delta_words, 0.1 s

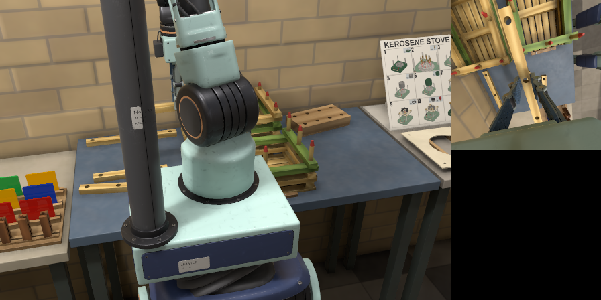R -131 503 1111, 0 100 2, 25 2 -97, 23. Base. Camera 726, 0 51 86, 100 1 0

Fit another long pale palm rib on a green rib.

R right 49 down 3 near 26 tipaway 0 close 23 B500500500
